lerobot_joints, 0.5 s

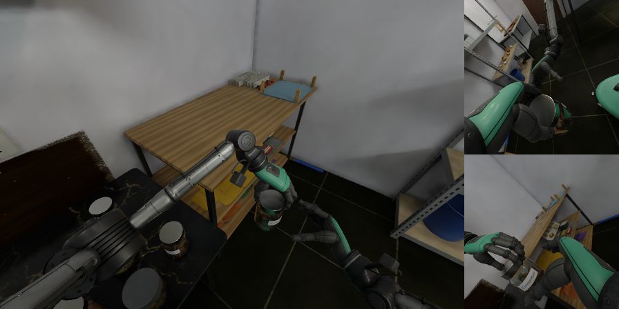R joints -13 66 -35 110 62 35 69, 399 -199 851, 42 91 -8, 91 -42 1, 96, tips 15 -14 122, 21 104 125, 4 108 124, -12 108 121, -28 107 101. L joints 52 5 -51 81 68 -84 -49, 434 -117 888, 0 0 -100, 25 97 0, 65, tips 15 -7 125, 22 -87 125, 4 -88 126, -13 -81 121, -27 -84 110. Torso joints 274. Base. Head 0 36. Camera 129 0 1336, 76 0 -65, 0 -100 0
{"right_j1.pos": -13.4, "right_j2.pos": 66.1, "right_j3.pos": -34.7, "right_j4.pos": 109.6, "right_j5.pos": 62.1, "right_j6.pos": 34.6, "right_j7.pos": 69.5, "right_grip.pos": 100, "right_thumb_x.pos": 14.6, "right_thumb_y.pos": -14.1, "right_thumb_z.pos": 122.1, "right_index_x.pos": 21.0, "right_index_y.pos": 103.9, "right_index_z.pos": 124.8, "right_middle_x.pos": 3.6, "right_middle_y.pos": 108.0, "right_middle_z.pos": 124.3, "right_ring_x.pos": -12.4, "right_ring_y.pos": 108.3, "right_ring_z.pos": 120.8, "right_little_x.pos": -27.7, "right_little_y.pos": 106.7, "right_little_z.pos": 100.7, "left_j1.pos": 52.2, "left_j2.pos": 4.6, "left_j3.pos": -51.1, "left_j4.pos": 80.9, "left_j5.pos": 67.8, "left_j6.pos": -83.7, "left_j7.pos": -49.3, "left_grip.pos": 68, "left_thumb_x.pos": 15.5, "left_thumb_y.pos": -7.2, "left_thumb_z.pos": 124.6, "left_index_x.pos": 21.6, "left_index_y.pos": -87.5, "left_index_z.pos": 125.5, "left_middle_x.pos": 4.2, "left_middle_y.pos": -87.6, "left_middle_z.pos": 125.6, "left_ring_x.pos": -12.8, "left_ring_y.pos": -80.6, "left_ring_z.pos": 121.1, "left_little_x.pos": -27.4, "left_little_y.pos": -83.6, "left_little_z.pos": 109.6, "t1.pos": 273.9, "forward.pos": 0.0, "left.pos": 0.0, "turn_left.pos": 0.0, "pan.pos": -0.1, "tilt.pos": 35.5}

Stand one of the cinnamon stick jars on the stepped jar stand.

{"right_j1.pos": -14.7, "right_j2.pos": 64.4, "right_j3.pos": -33.3, "right_j4.pos": 108.6, "right_j5.pos": 60.0, "right_j6.pos": 32.8, "right_j7.pos": 71.2, "right_grip.pos": 100, "right_thumb_x.pos": 14.7, "right_thumb_y.pos": -13.6, "right_thumb_z.pos": 122.6, "right_index_x.pos": 21.2, "right_index_y.pos": 107.8, "right_index_z.pos": 122.8, "right_middle_x.pos": 3.6, "right_middle_y.pos": 107.9, "right_middle_z.pos": 124.8, "right_ring_x.pos": -12.3, "right_ring_y.pos": 108.3, "right_ring_z.pos": 120.8, "right_little_x.pos": -27.7, "right_little_y.pos": 106.1, "right_little_z.pos": 101.3, "left_j1.pos": 51.2, "left_j2.pos": 3.8, "left_j3.pos": -50.4, "left_j4.pos": 78.9, "left_j5.pos": 67.7, "left_j6.pos": -84.0, "left_j7.pos": -50.4, "left_grip.pos": 53, "left_thumb_x.pos": 17.1, "left_thumb_y.pos": -52.2, "left_thumb_z.pos": 113.7, "left_index_x.pos": 20.4, "left_index_y.pos": -59.2, "left_index_z.pos": 121.4, "left_middle_x.pos": 4.5, "left_middle_y.pos": -69.2, "left_middle_z.pos": 122.5, "left_ring_x.pos": -12.5, "left_ring_y.pos": -77.8, "left_ring_z.pos": 120.8, "left_little_x.pos": -27.5, "left_little_y.pos": -83.6, "left_little_z.pos": 109.6, "t1.pos": 303.8, "forward.pos": 0.1, "left.pos": 0.0, "turn_left.pos": 0.0, "pan.pos": 0.0, "tilt.pos": 35.5}
